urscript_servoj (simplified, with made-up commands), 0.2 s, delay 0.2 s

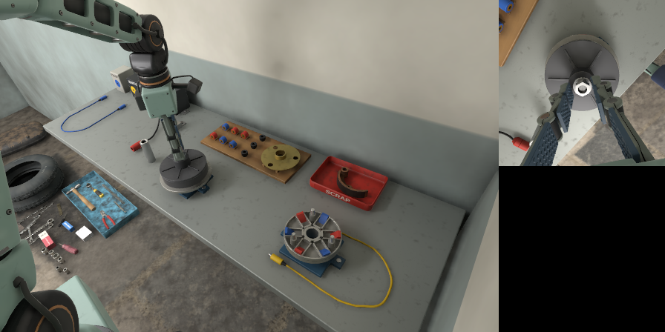R joints -51 26 -18 98 9 58 -118, 421 298 117, -1 0 -100, -53 -85 0, 29. Torso joints 333. Camera 164 -288 588, 47 57 -68, 71 -70 -10
servoj([-0.8864, 0.4485, -0.3095, 1.7171, 0.1648, 1.0080, -2.0615])
rq_move(201)
set_torso([0.333])

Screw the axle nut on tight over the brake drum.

servoj([-0.7636, 0.4350, -0.1508, 1.7174, 0.0832, 1.0021, -2.6524])
rq_move(254)
